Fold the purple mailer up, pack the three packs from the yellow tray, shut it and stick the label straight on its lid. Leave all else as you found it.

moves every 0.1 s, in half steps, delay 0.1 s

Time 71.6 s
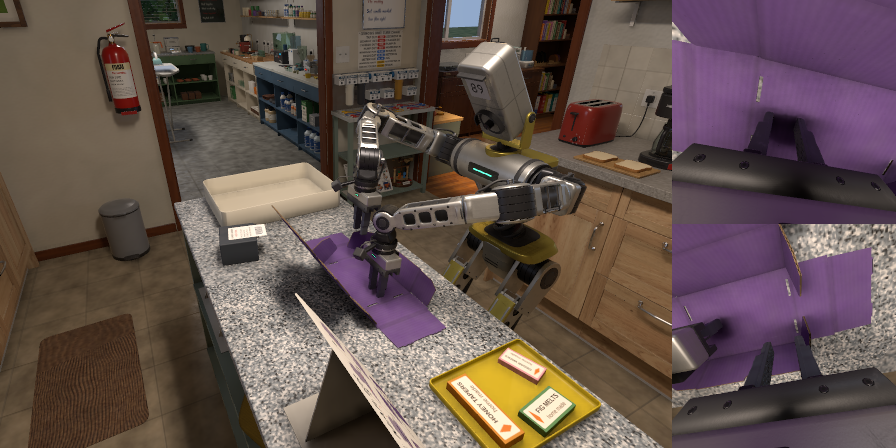C528 R517645514491599495454500589030e530580587 L526670473490599495455500589031e595593450

L503448499
L500418500
L500414500
L497416501e511458510
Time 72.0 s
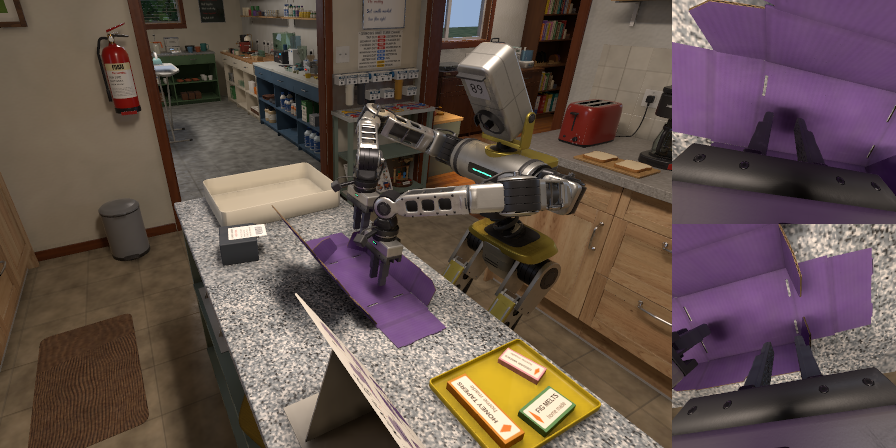C528 R517645514491599495454500589030e530580587 L526655473490599495455500589031e597587450

R496502498 L498424495501500503500
R489500490 L493452462502498517500
R480500478 L488484424504494531500
R476504472 L486500405505492539500
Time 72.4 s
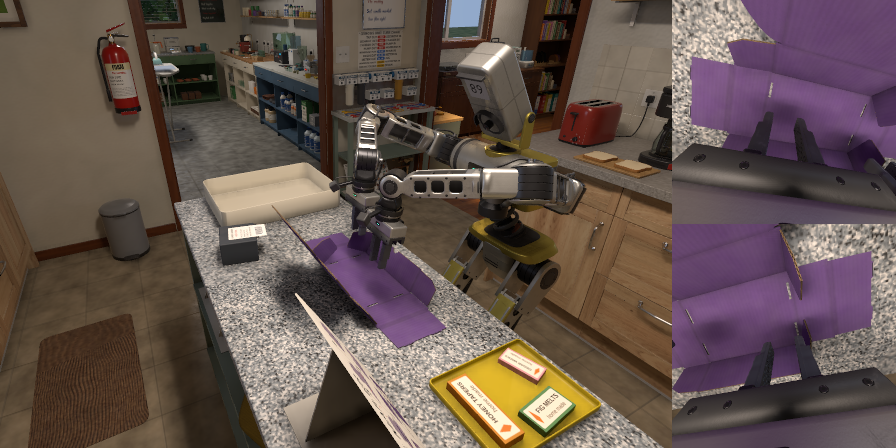C528 R515645512491599495454500589030e530581586 L525644468482598496454495589031e601582448

R474508475 L485500407506492541500
R478516482 L485500408504494540500
R485528485 L486500407504494540500
R491534491 L487500408504494540500
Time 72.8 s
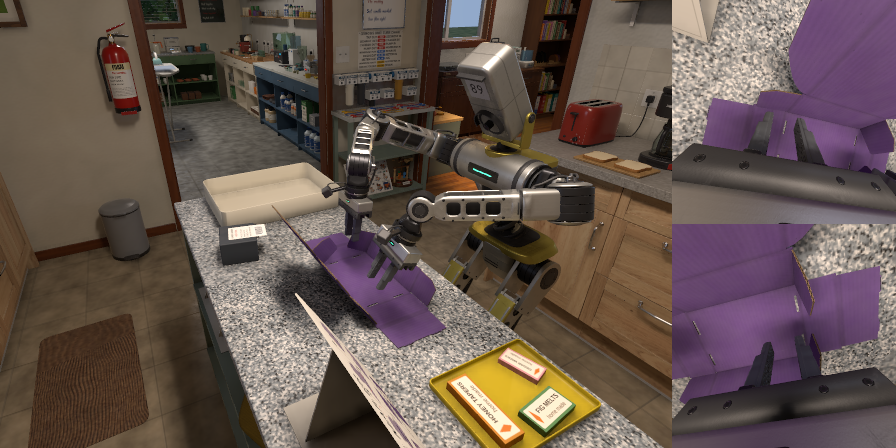C528 R510649507491600496454500589030e529585579 L522644444450586498454475585031e620588433

R496536495 L488502410505494539500
R498536499e497508496 L490528425502496530500e535536480
R500538500 L492556442501496519500
R500538500 L494576461502498510500
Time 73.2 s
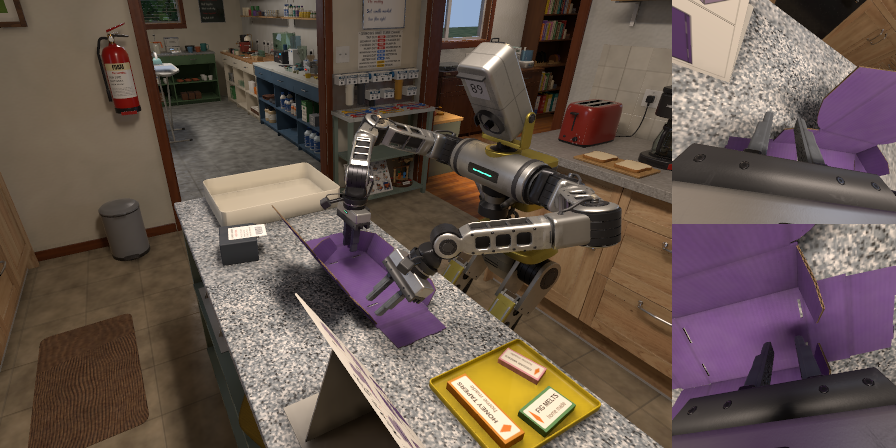C528 R509657506491599495454500589030e529587578 L519650428432573498458463583031e628597428

R500536500 L496582473
R500520500 L500552487
L502516496
hold
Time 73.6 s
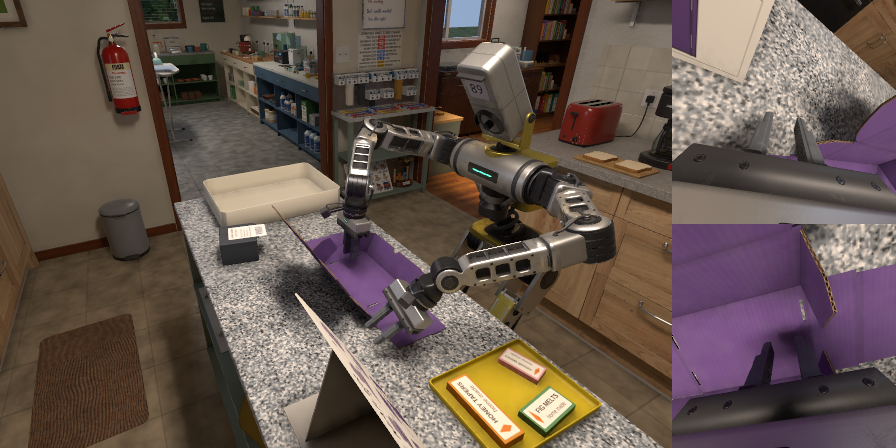C528 R509661506491599495454500589030e528590578 L519662424431572498458462583031e627603427

R500500500
hold
hold
R502500501
R502498501
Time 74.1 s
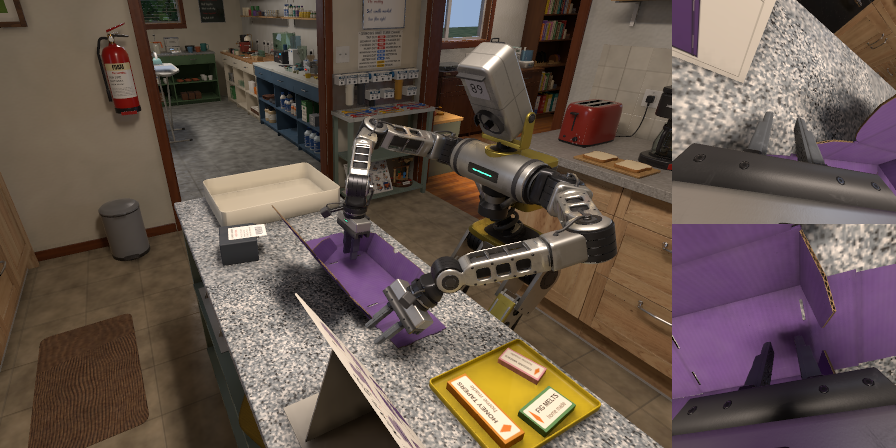C528 R509661506491599495454500589030e528590578 L519662424431572498458462583031e627603427

hold
hold
hold
R500512500 L482510500
R502522501500502500500 L464518499500502500500
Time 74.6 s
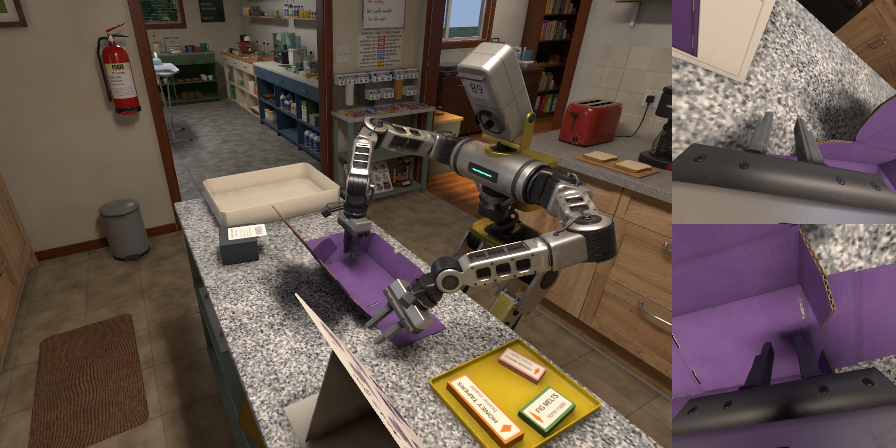C528 R509661506491599495454500589030e528590578 L519662424431572498458462583031e625603428

R502528501 L460522499
R503526499 L462518500
R503526499 L467514512500502500500
R502526501500502500500 L473510526
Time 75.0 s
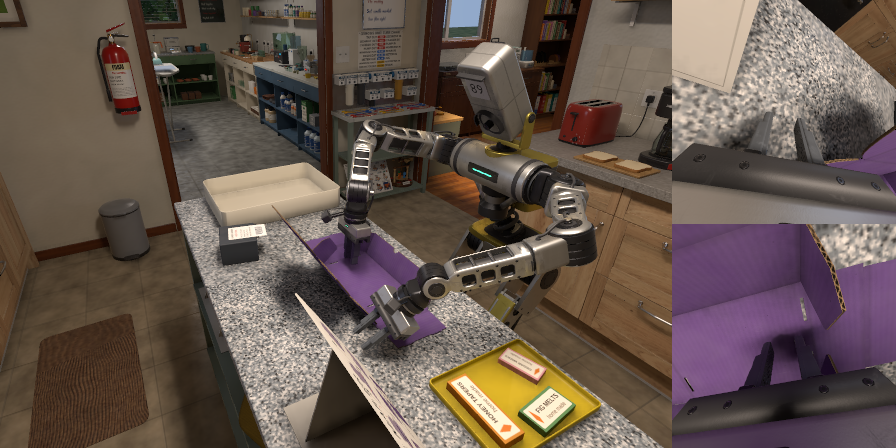C528 R510667506491599496455500589030e528593577 L510666424431572499459462583031e617607431

R502524501 L478506534
R504522500 L488502536498500499500
R503518499 L523494525489502490500
L555486511483504480500e526444493
